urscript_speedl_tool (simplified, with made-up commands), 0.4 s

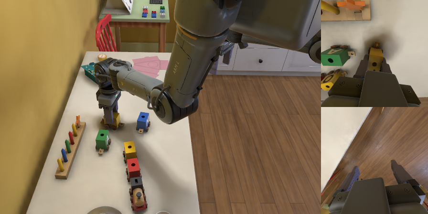R 257 635 1042, 0 100 0, 64 0 77, 94. L -166 753 851, 0 100 0, 25 0 97, 36. Base. Camera 800, 2 64 77, 100 -2 0

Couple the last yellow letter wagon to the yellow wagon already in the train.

right: speedl(in_tool([0.000, 0.000, 0.000, 0.00, 0.00, 0.00]), a=5)
right: rq_move(0)
left: speedl(in_tool([0.000, -0.001, 0.001, 0.00, 0.00, 0.00]), a=5)
left: rq_move(177)
set_base([0.000, 0.000, 0.000])
